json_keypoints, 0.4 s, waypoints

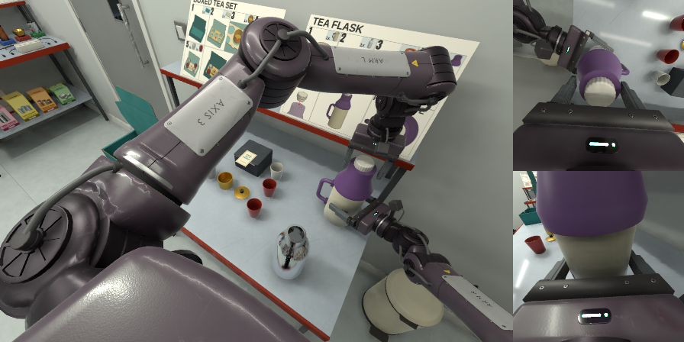R 621 110 92, 24 95 -20, 97 -25 0, 99. L 621 104 245, 0 0 -100, -20 98 0, 81. Base. Head 41 48. Camera 117 52 699, 50 44 -75, 66 -75 0
{"right": {"points": [591.8, -3.9, 116.1, 563.0, 124.7, 91.8, 678.8, 95.3, 92.3]}, "left": {"points": [620.7, 103.8, 365.5, 610.9, 153.4, 245.5, 631.2, 54.3, 245.5]}, "base": [0.0, 0.0, 0.000], "head": [0.717, 0.837]}

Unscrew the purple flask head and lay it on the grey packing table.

{"right": {"points": [591.4, -4.0, 113.9, 567.3, 123.3, 89.2, 673.5, 96.3, 89.3]}, "left": {"points": [621.7, 103.4, 365.9, 613.8, 142.4, 246.0, 629.8, 65.2, 245.8]}, "base": [0.0, -0.1, 0.000]}
